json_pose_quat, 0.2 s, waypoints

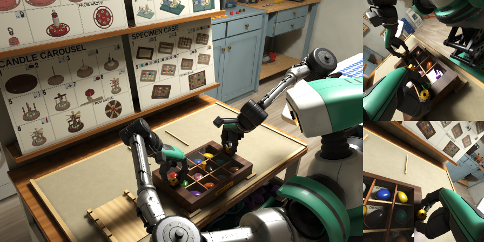R 459 -9 72, 0 0 -100, 86 -51 0, 27, tips 15 26 124, 24 67 126, 6 68 125, -10 43 56, -22 42 51. L 482 240 71, -1 0 -100, 25 97 0, 27, tips 14 -26 125, 24 -67 126, 6 -68 125, -10 -43 56, -22 -42 51. Base. Camera -51 763 709, 60 -62 -50, -72 -70 1
{"right": {"position": [0.459, -0.009, 0.072], "rotation": [0.000, -0.870, -0.494, 0.002], "gripper": 0.027, "thumb": [0.015, 0.026, 0.124], "index": [0.024, 0.067, 0.126], "middle": [0.006, 0.068, 0.125], "ring": [-0.010, 0.043, 0.056], "little": [-0.022, 0.042, 0.051]}, "left": {"position": [0.482, 0.240, 0.071], "rotation": [0.005, -0.124, -0.992, 0.000], "gripper": 0.027, "thumb": [0.014, -0.026, 0.125], "index": [0.024, -0.067, 0.126], "middle": [0.006, -0.068, 0.125], "ring": [-0.010, -0.043, 0.056], "little": [-0.022, -0.042, 0.051]}, "base": [0.000, 0.000, 0.000]}

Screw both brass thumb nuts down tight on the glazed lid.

{"right": {"position": [0.460, -0.009, 0.073], "rotation": [0.001, -0.724, -0.690, -0.002], "gripper": 0.028, "index": [0.023, 0.068, 0.126], "middle": [0.006, 0.069, 0.125], "little": [-0.021, 0.041, 0.051]}, "left": {"position": [0.481, 0.239, 0.071], "rotation": [0.005, 0.124, -0.992, 0.001], "gripper": 0.029, "thumb": [0.015, -0.025, 0.125], "index": [0.024, -0.068, 0.126], "ring": [-0.010, -0.042, 0.057], "little": [-0.022, -0.041, 0.051]}}
